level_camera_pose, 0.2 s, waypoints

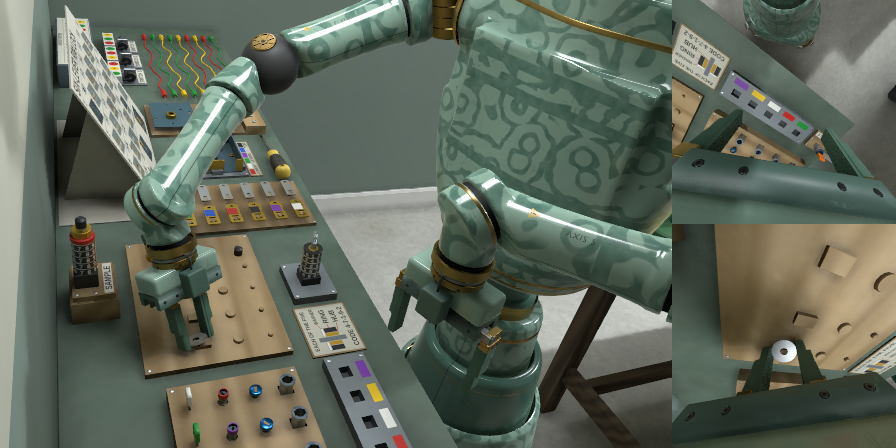R -108 673 655, 29 93 -24, 63 0 77, 32. L 203 543 547, 0 100 0, 69 0 -72, 110. Base. Camera 688, 8 56 82, 99 -15 0
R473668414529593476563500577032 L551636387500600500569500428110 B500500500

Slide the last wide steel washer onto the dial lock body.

R473664415528593475565501576000
